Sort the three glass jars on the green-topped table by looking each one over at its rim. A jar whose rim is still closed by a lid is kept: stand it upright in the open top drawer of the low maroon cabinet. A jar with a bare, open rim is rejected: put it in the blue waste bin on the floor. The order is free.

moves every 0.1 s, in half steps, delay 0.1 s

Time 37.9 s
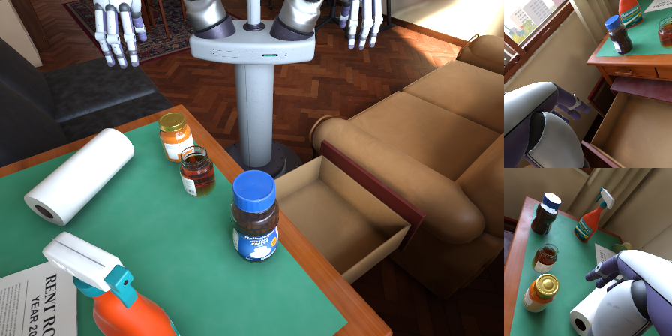C544 R441562411500600501503501400106t516488636i528615637m506616638r482616634 L562568438500600501497499600106t517512636i528385637m505384638r482384634

hold
L494500487498498503500
L485498464497492508500
L478498435496486514500
L469498413494482520500
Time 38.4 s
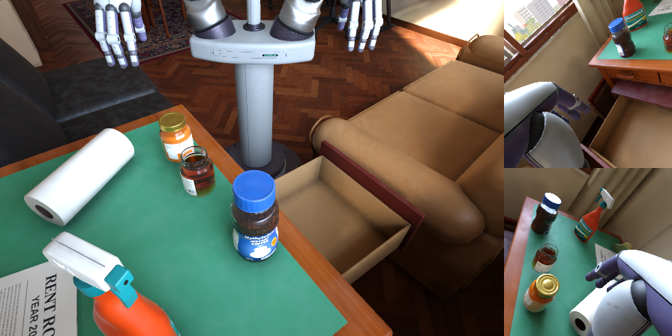C544 R441562411500600501503501400106t516488636i528615637m505616638r482616634 L559567432496600499493501600106t517512636i528385637m505384638r482384634

L463498399492478523500
L459496394489478524500
L460496390488478526500
L460498390488478526500
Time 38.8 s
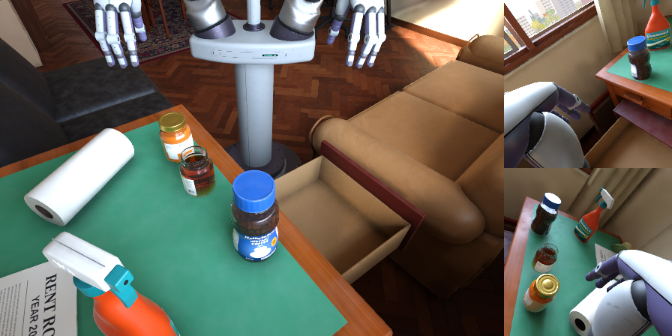C544 R441562411500600501503501400106t516488636i528615637m505616638r482616634 L551567410480598491477504597106t517512636i528385637m505384638r482384634

L460498393488478526500
L459500392488476526500
L459502392487476527500
L457502390487478527500
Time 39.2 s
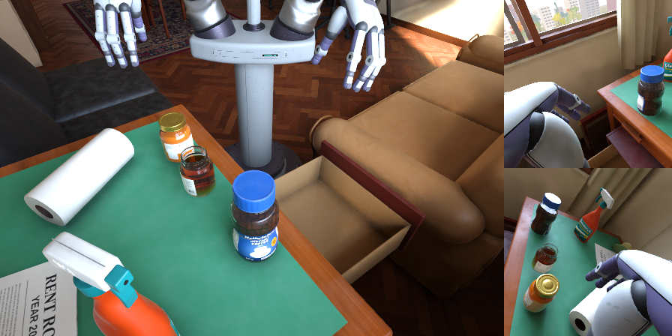C544 R441562411500600501503501400106t516488636i528615637m506616638r482616634 L541567386465591480460505592106t517512636i528385637m505384638r482384634

L457504390487478527500
L455508394487478527500
L454512395484480528500
L449516395484480528500
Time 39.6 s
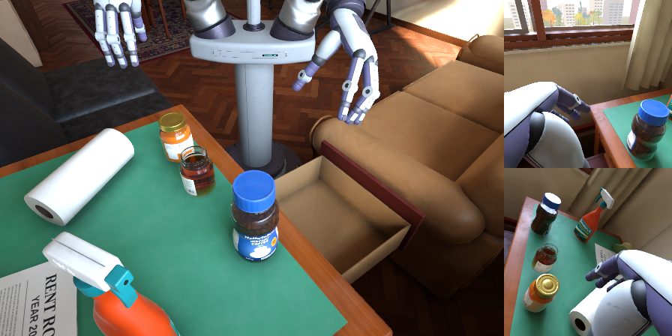C544 R441562411500600501503501400106t516488636i528615637m505616638r482616634 L531569363451580466445503584106t517512636i528385637m505384638r482384634

L449526399485480526500
L444534406485484523500
L451538425488488518500
L459538449491494511500
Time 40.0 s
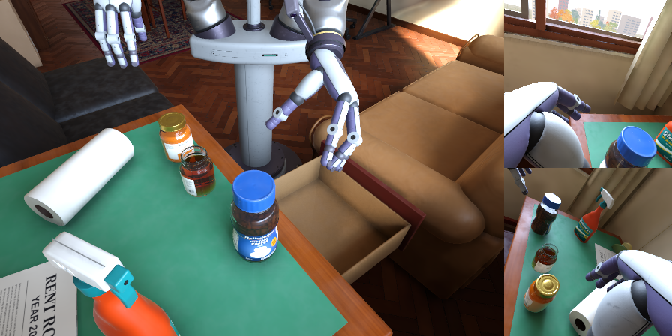C544 R441562411500600501503501400106t516488636i528615637m505616638r482616634 L520575342443567452435500576106t517512636i528385637m505384638r482384634

L475526472
L490510489
L498500496
hold
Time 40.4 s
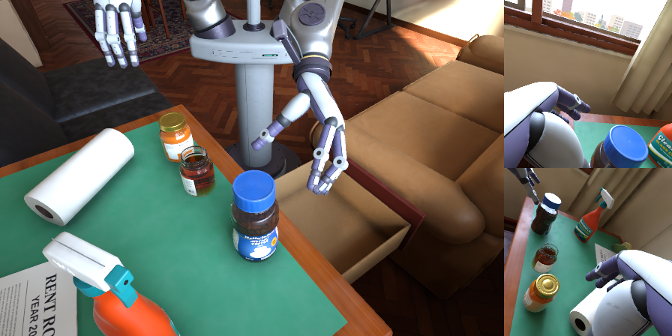C544 R441562411500600501503501400106t516488636i528615637m506616638r482616634 L515579337442564449434500575106t517512636i528385637m506384638r482384634

Lm500501500r500501500
L493508493499500502500t500495501i500505501m500505500r500505500
L483522482498498503500
L471540471496498507500i499506501m500505500r500505500
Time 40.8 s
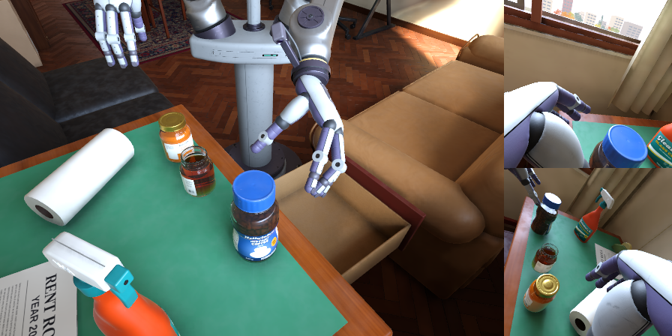C544 R441562411500600501503501400106t516488636i528615637m505616638r482616634 L514581336442563449434500575106t517510636i528388638m505387638r483387634

L461552465492500509500t500495501i500502500m500501500r500503500
L462554463491500511500t500488502i500505501m500502500
L470540469492498509500t500497501i500501500m500501500
L478528476493498507500t500494501i500503501m500503500
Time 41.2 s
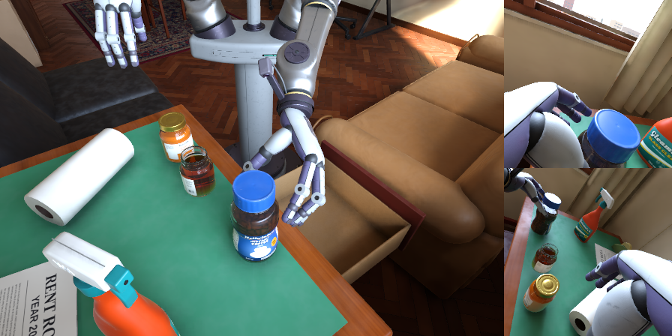C544 R441562411500600501503501400106t516488636i528615637m505616638r482616634 L507591329438556445434499575093t517501638i528393639m505390638r483391634

L484518487494500506500t500506498i500498499m500501500
L492510495t500505499
hold
hold
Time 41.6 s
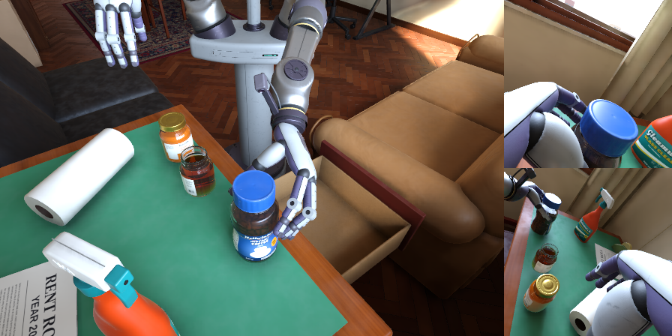C544 R441562411500600501503501400106t516488636i528615637m505616638r482616634 L504594326436553444434500575096t517505637i528392638m506392638r483391634

Li500501500m500501500
Lt500496500i499505500m500505500r500505500
hold
Li500505500m500505500r500505500
Lt500497499i500505500m500505500r500505500
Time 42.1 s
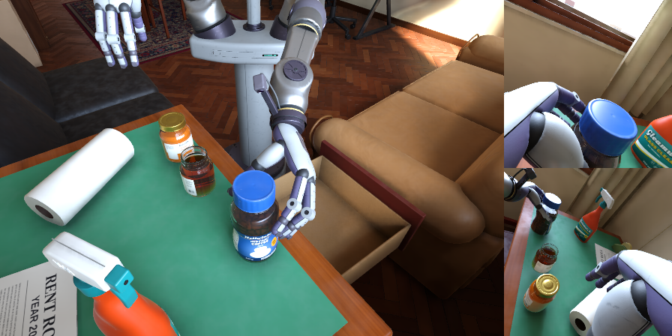C544 R441562411500600501503501400106t516488636i528615637m506616638r482616634 L504594326436553444434500575091t517503637i527396638m506395638r483394634

Lt500497500i500505500m500505500r500505500
Lt500496500i500505500m500505500r500505500
Lt500495500i500505500m500505500r500505500
Li500505500m500505500r500505500
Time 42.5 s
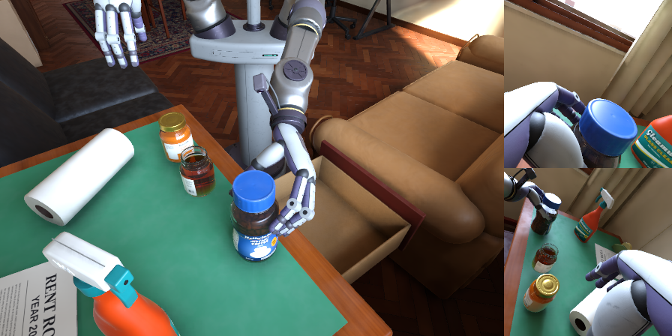C544 R441562411500600501503501400106t516488636i528615637m506616638r482616634 L504594326436553444434500575082t517499637i527401638m505401638r484400634

Lt500501500i500505500m500505500r500505500
Li500505500m500501500r500505500
Li500505500r500505500
L498500499t500491501m500502500r500505500
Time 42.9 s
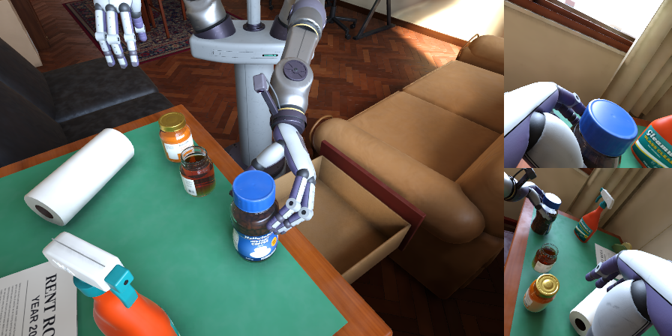C544 R441562411500600501503501400106t516488636i528615637m506616638r482616634 L504594326436553444433500575077t517499637i526407638m505405638r484407634

Lt501475499i499512499m500507499
L498500499500500500500t502462496i498520498m500512498
L501496498t502460495i498523497m500513498
L503490499t502460494i498524496m500515497r500506499
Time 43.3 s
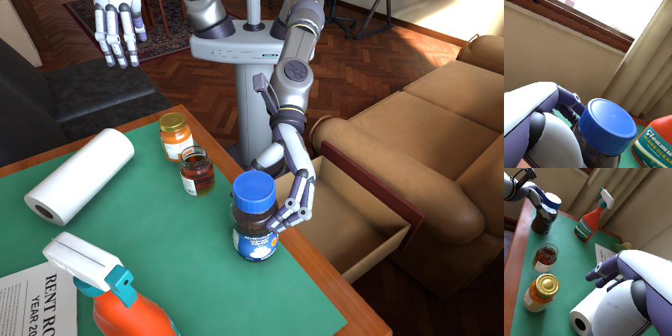C544 R441562411500600501503501400106t516488636i528615637m505616638r482616634 L503594326436553444434500575072t517495637i526408638m505405638r485410634

L503476499500502500500
L504458501500506500500
L505450503500506500500
L507452504500506500500
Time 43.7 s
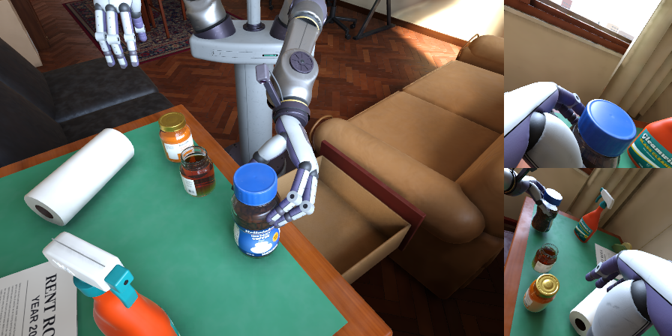C544 R441562411500600501503501400106t516488636i528615637m506616638r482616634 L504589326435553445435500576072t515495637i526409638m505406638r485411633

L504466505
Lt505460495i498523497r500506500
L500496500
hold
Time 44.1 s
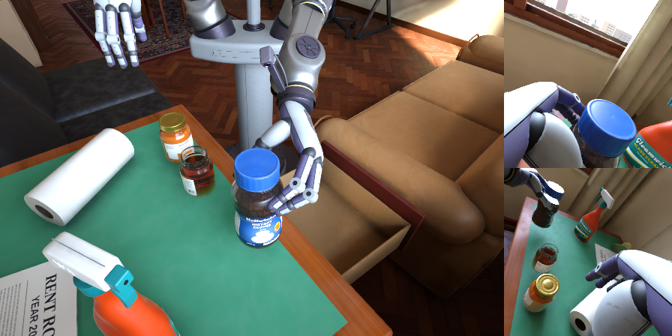C544 R441562411500600501503501400106t516488636i528615637m506616638r482616634 L505584327434553447437500578072t515496637i526409638m505406638r485411634

hold
L502498501500502500500
L512496503500504500500
L532492506503510499500
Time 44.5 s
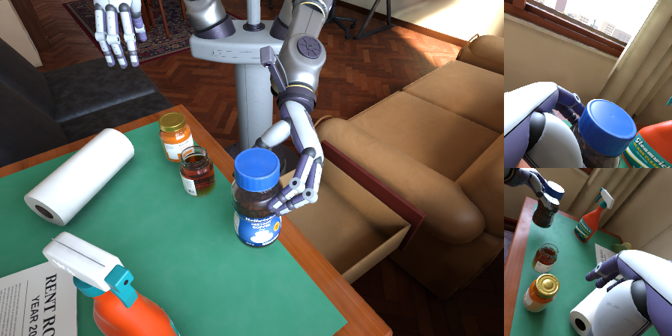C544 R441562411500600501503501400106t516488636i528615637m506616638r482616634 L505584327433553447438500578072t516496637i526409638m505406638r485411634

L551484514504516498500
L566478524504520498500
L575472535501522498500
L577470543500522500500
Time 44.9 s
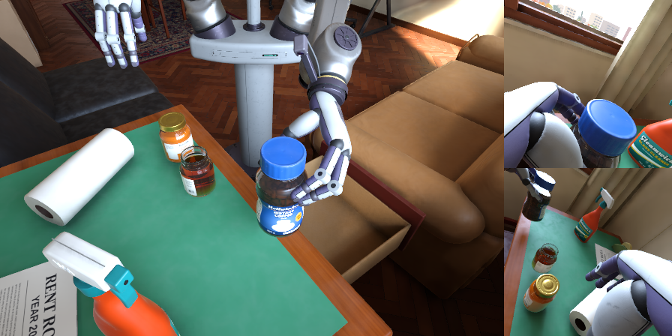C544 R441562411500600501503501400106t516488636i528615637m505616638r482616634 L516580331428555457448499585072t516496637i526409638m506406638r485411634

L571468549497518501500
L563472546496514502500
L542478537497512501500
L523488523
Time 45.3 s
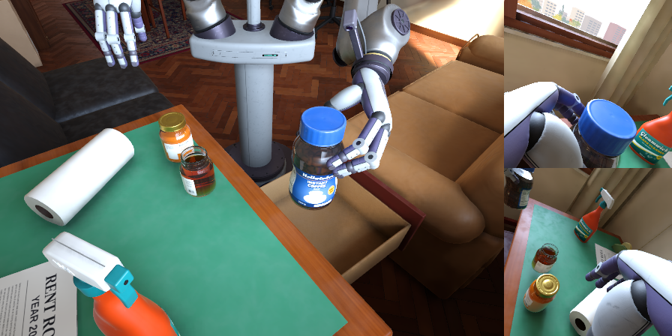C544 R441562411500600501503501400106t516488636i528615637m505616638r482616634 L530574340423553465458500591072t516496637i526409638m505406638r485411634

L508494510
hold
L502498501
hold
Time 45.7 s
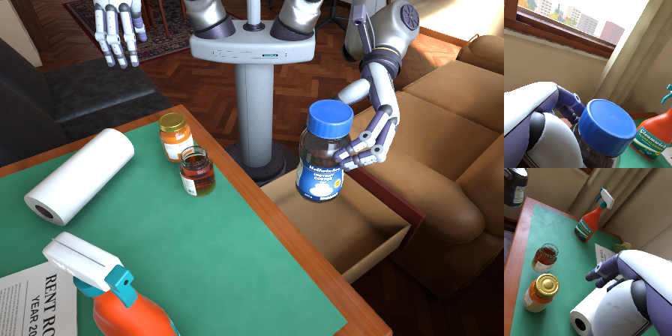C544 R441562411500600501503501400106t516488636i528615637m506616638r482616634 L532574342423553466460501592072t516496637i526409638m506406638r485411634

hold
L507514504
L515532510
L523550515
L528562519
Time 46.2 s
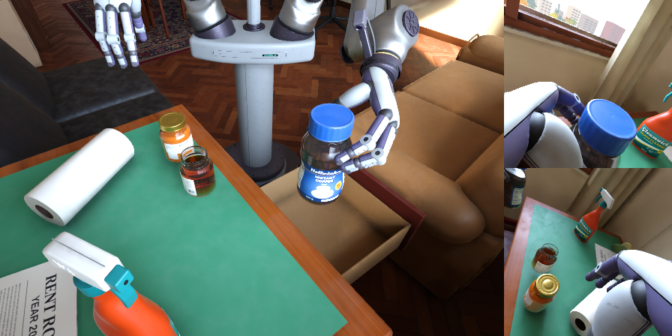C544 R441562411500600501503501400106t516488636i528615637m505616638r482616634 L534577343423553466460500592072t516496637i526409638m506406638r485411634

L528574523500496500500
L527580528500494500500
L528582530500490500500
L531588533500486500500
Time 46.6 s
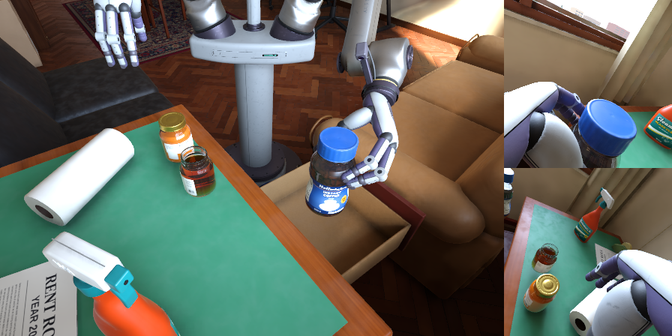C544 R441562411500600501503501400106t516488636i528615637m505616638r482616634 L539593348423553464458501591072t517496637i526409638m506406638r485411634

L526588534500484500500
L523592534502480501500
L520596535502476501500
L519598536501472498500
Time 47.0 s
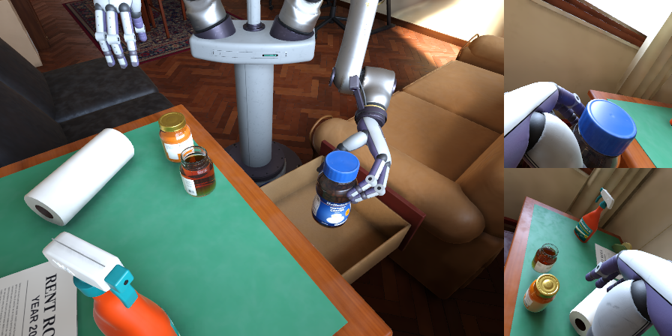C544 R441562411500600501503501400106t516488636i528615637m506616638r482616634 L546613355428552455447501585072t517496637i526409638m506406638r485411634

L515600536501470498500
R501500498t500502501i500497501m500497500r500497500 L509598534500470500500
R504504491501498498500t500505501i500495501m500495500r500495500 L505600529500470500500
R509508482501498496500t500504501m500495500 L501602527500470500500
